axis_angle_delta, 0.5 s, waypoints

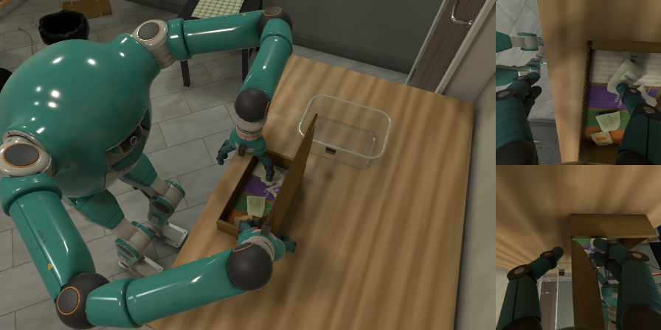R 595 -72 66, -13 62 -78, -98 -18 2, 44, tips 0 -31 145, 12 30 147, -12 30 146. L 453 86 24, -6 0 -100, 100 6 -6, 116, tips 0 68 145, 12 -65 147, -12 -65 147. Base. Camera 717 -402 818, -27 51 -82, 88 47 1

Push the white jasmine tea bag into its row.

right position: 0.0 -0.1 -0.6; rotation: -0.83 0.07 0.56 0.3; gripper: 4.8; thumb: 0.0 0.0 0.0; index: 0.0 0.8 0.2; middle: 0.0 0.0 0.0
left position: 0.2 0.9 2.5; rotation: -0.89 0.46 0.09 1.0; gripper: 11.5; thumb: 0.0 -0.1 0.1; index: 0.0 0.0 0.0; middle: 0.0 0.1 0.0
base: 0.0 0.0 0.0
